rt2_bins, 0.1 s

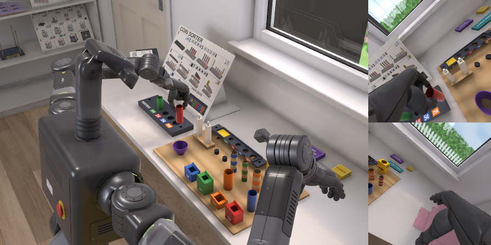R 418 -395 274, 0 0 -100, 100 0 0, 96, tips 15 -12 123, 21 106 124, 4 106 125, -13 107 122, -28 104 102. L 505 332 130, 0 -1 -100, -100 1 0, 13, tips 15 -26 124, 15 -63 126, 6 -44 64, -10 -42 57, -22 -42 52. Base. Camera -201 -881 985, 43 72 -55, 85 -53 -3

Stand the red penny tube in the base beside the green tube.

0 128 128 128 128 128 128 0 128 128 128 128 128 128 128 128 128 128 128 128 128 128 128 130 147 129 128 128 128 255 128 127 128 128 130 127 128 128 128 128 128 128 128 128 128 128 128 128
